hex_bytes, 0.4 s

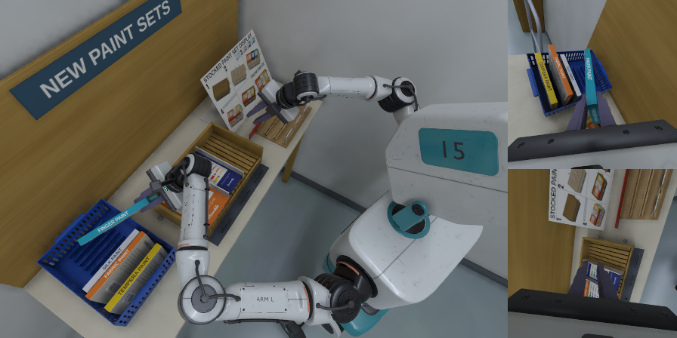R 39 729 650, -50 82 29, 71 57 -41, 22. L -291 783 341, -70 71 -8, -56 -47 69, 21. Base. Camera 1057, 5 85 52, 100 -5 0

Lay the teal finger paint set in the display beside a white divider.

800800800800800800D405138206DC5C067578DE077FC800800
